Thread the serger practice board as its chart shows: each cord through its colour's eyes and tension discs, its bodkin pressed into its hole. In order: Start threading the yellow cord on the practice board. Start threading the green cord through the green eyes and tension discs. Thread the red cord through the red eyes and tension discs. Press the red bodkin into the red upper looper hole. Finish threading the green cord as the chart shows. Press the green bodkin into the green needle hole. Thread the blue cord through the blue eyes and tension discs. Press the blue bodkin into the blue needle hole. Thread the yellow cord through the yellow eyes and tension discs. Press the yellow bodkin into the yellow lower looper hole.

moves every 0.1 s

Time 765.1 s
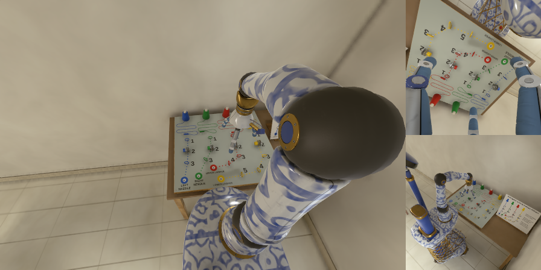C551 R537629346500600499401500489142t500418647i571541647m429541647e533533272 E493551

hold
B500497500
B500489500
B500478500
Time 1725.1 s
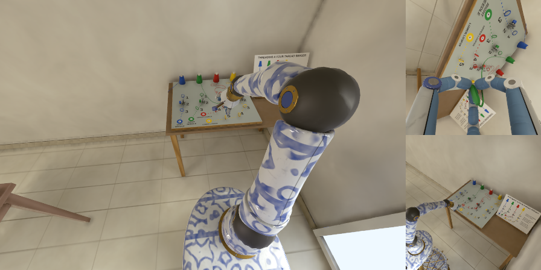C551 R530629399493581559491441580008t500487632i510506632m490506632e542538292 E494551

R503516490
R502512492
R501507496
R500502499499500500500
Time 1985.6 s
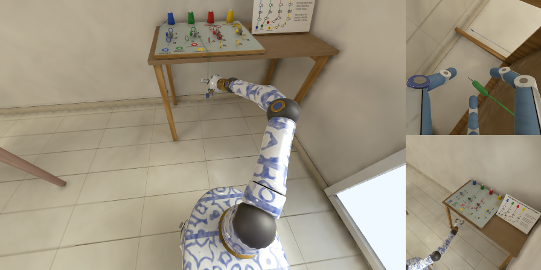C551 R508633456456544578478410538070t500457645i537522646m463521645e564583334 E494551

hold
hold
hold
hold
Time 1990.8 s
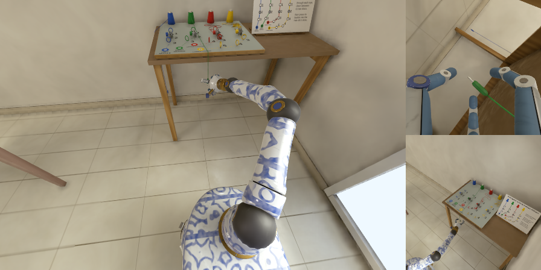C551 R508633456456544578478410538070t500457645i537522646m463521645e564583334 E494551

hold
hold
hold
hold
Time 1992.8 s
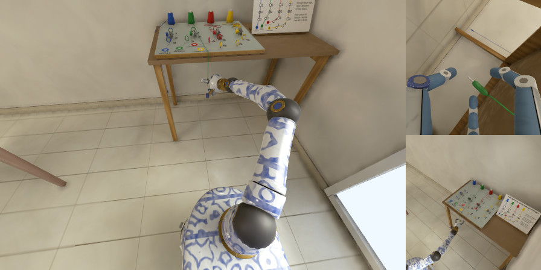C551 R508633456456544578478410538070t500457645i537522646m463521645e564583334 E494551

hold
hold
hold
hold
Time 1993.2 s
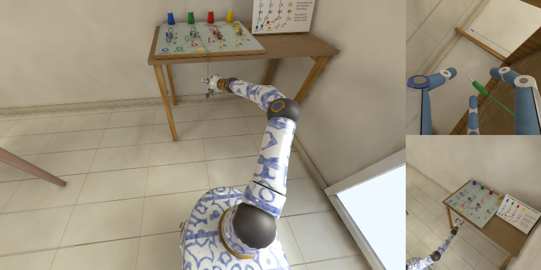C551 R508633456456544578478410538070t500457645i537522646m463521645e564583334 E494551

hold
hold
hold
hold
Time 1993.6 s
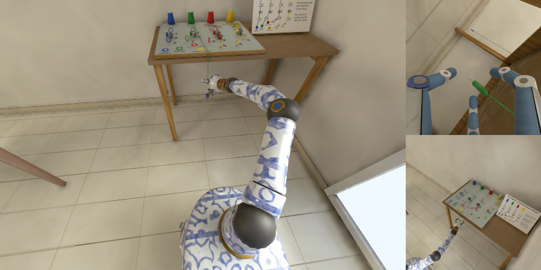C551 R508633456456544578478410538070t500457645i537522646m463521645e564583334 E494551

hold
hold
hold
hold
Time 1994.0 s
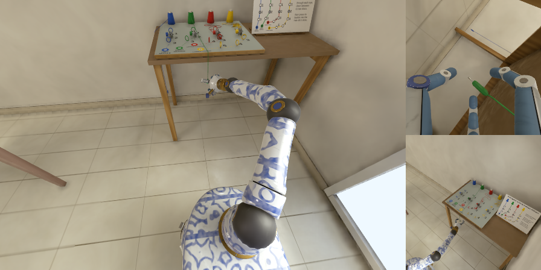C551 R508633456456544578478410538070t500457645i537522646m463521645e564583334 E494551

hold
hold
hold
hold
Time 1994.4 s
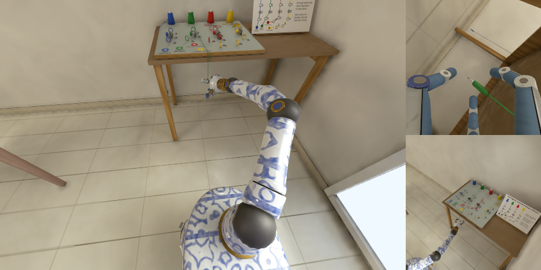C551 R508633456456544578478410538070t500457645i537522646m463521645e564583334 E494551

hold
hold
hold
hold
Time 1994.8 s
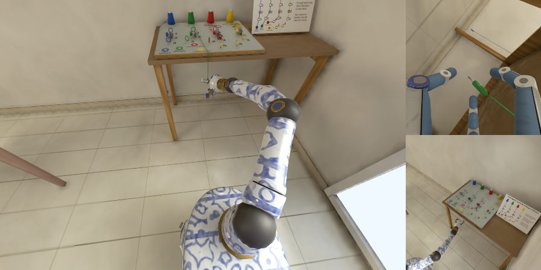C551 R508633456456544578478410538070t500457645i537522646m463521645e564583334 E494551

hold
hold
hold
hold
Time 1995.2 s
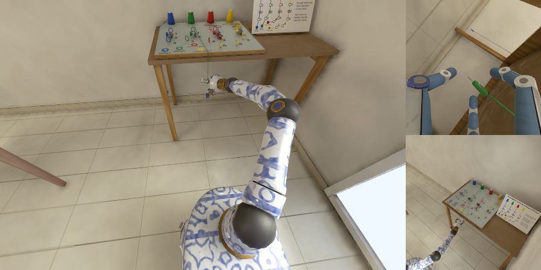C551 R508633456456544578478410538070t500457645i537522646m463521645e564583334 E494551

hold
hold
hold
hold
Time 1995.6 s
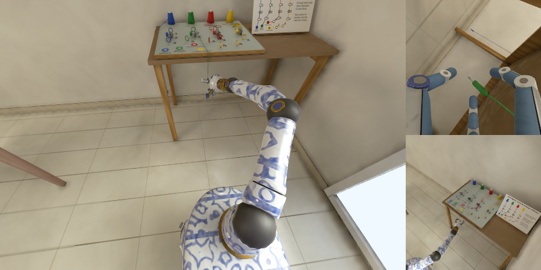C551 R508633456456544578478410538070t500457645i537522646m463521645e564583334 E494551

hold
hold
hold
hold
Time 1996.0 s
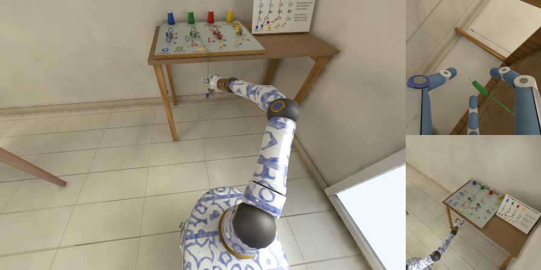C551 R508633456456544578478410538070t500457645i537522646m463521645e564583334 E494551

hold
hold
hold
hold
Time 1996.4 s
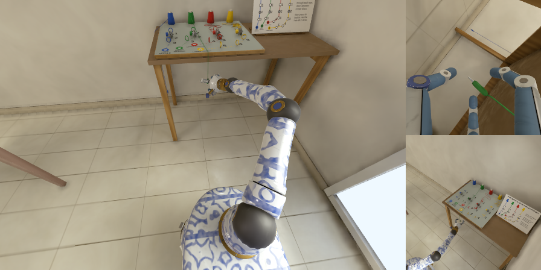C551 R508633456456544578478410538070t500457645i537522646m463521645e564583334 E494551

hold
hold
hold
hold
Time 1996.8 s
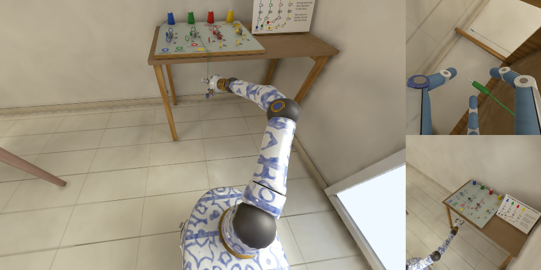C551 R508633456456544578478410538070t500457645i537522646m463521645e564583334 E494551

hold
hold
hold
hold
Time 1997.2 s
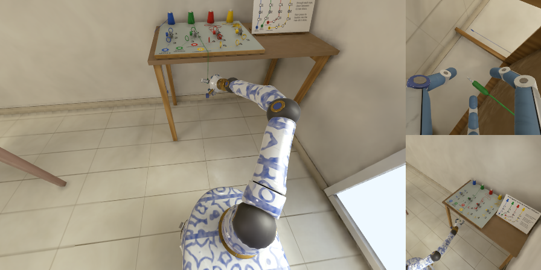C551 R508633456456544578478410538070t500457645i537522646m463521645e564583334 E494551

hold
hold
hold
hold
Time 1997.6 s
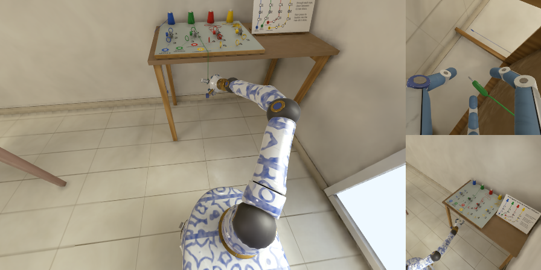C551 R508633456456544578478410538070t500457645i537522646m463521645e564583334 E494551

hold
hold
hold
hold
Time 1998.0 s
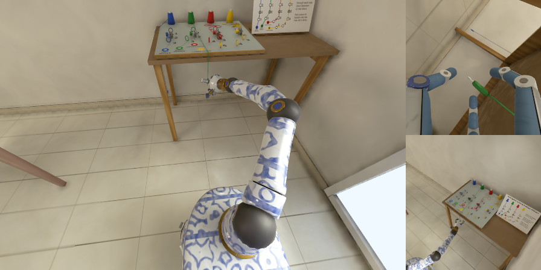C551 R508633456456544578478410538070t500457645i537522646m463521645e564583334 E494551

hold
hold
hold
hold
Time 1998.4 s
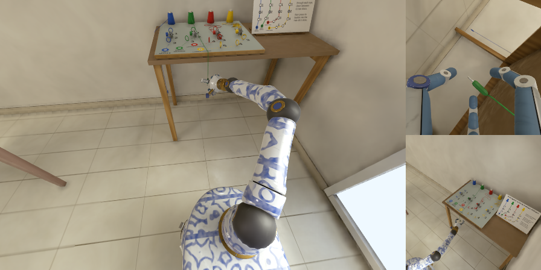C551 R508633456456544578478410538070t500457645i537522646m463521645e564583334 E494551

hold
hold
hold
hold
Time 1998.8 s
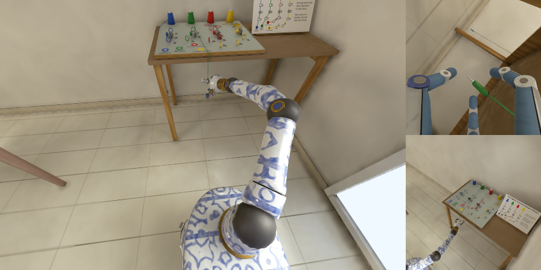C551 R508633456456544578478410538070t500457645i537522646m463521645e564583334 E494551

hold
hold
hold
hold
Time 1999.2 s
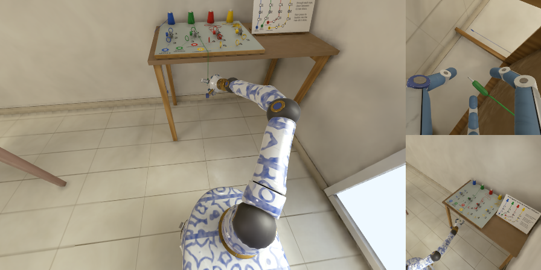C551 R508633456456544578478410538070t500457645i537522646m463521645e564583334 E494551

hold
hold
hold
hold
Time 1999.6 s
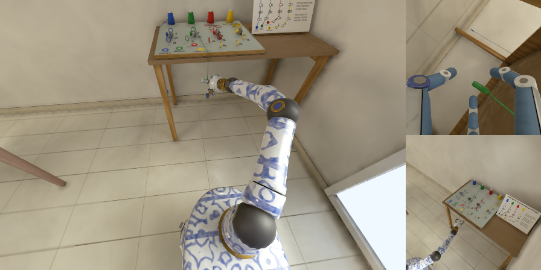C551 R508633456456544578478410538070t500457645i537522646m463521645e564583334 E494551

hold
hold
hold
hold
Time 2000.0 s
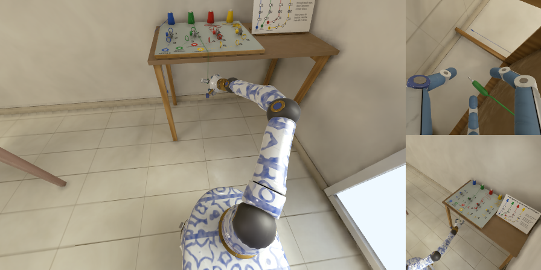C551 R508633456456544578478410538070t500457645i537522646m463521645e564583334 E494551

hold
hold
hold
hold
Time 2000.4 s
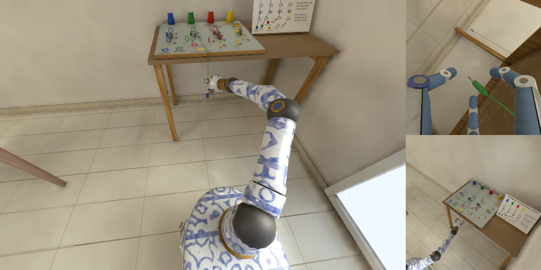C551 R508633456456544578478410538070t500457645i537522646m463521645e564583334 E494551

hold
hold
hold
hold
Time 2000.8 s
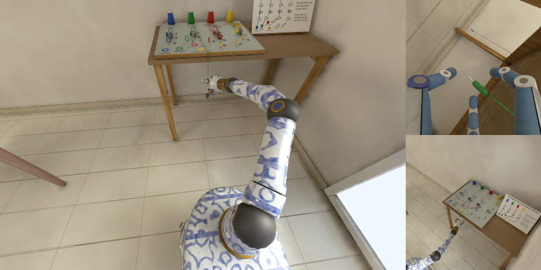C551 R508633456456544578478410538070t500457645i537522646m463521645e564583334 E494551

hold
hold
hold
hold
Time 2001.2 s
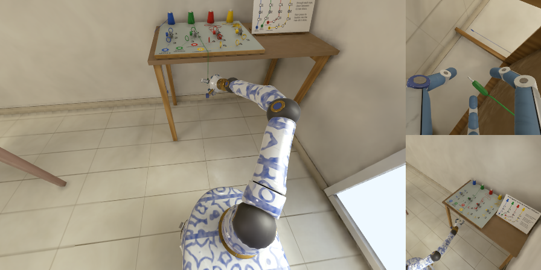C551 R508633456456544578478410538070t500457645i537522646m463521645e564583334 E494551

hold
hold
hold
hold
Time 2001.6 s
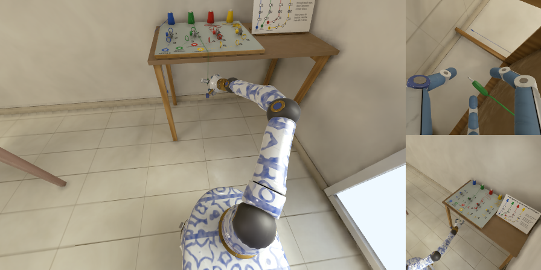C551 R508633456456544578478410538070t500457645i537522646m463521645e564583334 E494551

R502500496
R505500491
R506499490
R505499491t500503497i498499497m502499497
